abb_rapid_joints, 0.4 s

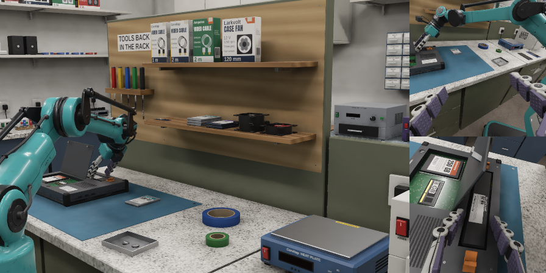R joints 10 65 104 37 67 117, 880 -190 64, 48 47 -74, 71 -71 0, 57. L joints 25 15 138 70 104 107, 441 111 200, 16 -93 -33, -89 -28 36, 116. Torso joints 93. Camera -830 -598 471, 99 1 -16, 1 -100 -1
T_ROB_R: MoveAbsJ [10.4,65.1,104.2,36.8,67.3,117.1], vmax, fine, tool0;
T_ROB_R: g_MoveTo 57.5;
T_ROB_L: MoveAbsJ [24.9,14.6,138.5,70.3,104.4,107.1], vmax, fine, tool0;
T_ROB_L: g_MoveTo 116.0;
Set_torso [93.3];

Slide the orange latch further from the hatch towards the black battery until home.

T_ROB_R: MoveAbsJ [10.7,64.3,103.5,37.1,67.6,116.6], vmax, fine, tool0;
T_ROB_R: g_MoveTo 62.4;
